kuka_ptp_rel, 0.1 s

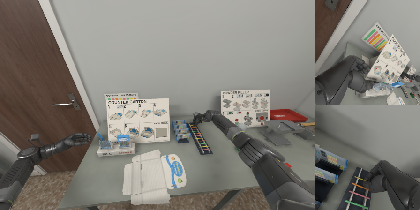R joints 58 40 -52 44 69 -43 8, 656 -422 842, 5 19 -98, 98 -18 2, 0, tips 15 39 125, 16 55 126, 7 44 74, -10 40 66, -22 39 60. L joints 39 39 -18 48 120 -70 -2, 566 317 931, -7 -98 -18, -99 5 14, 30, tips 15 -24 125, 21 -69 126, 4 -69 125, -12 -70 122, -27 -72 109. Torso joints 326. Base. Camera 91 -16 1438, 83 -15 -54, -18 -98 0

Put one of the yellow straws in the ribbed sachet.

R: PTP_REL {A1 0.28, A2 0.53, A3 -0.02, A4 1.05, A5 -0.34, A6 -0.71, A7 0.79}
R: SET_thumb({thumb_x -0.1, thumb_y 0.8, thumb_z -1.0})
R: SET_middle({middle_x 0.0, middle_y 0.0, middle_z -1.0})
R: SET_ring({ring_x 0.0, ring_y 0.0, ring_z -1.0})
L: GRIP(29.4)
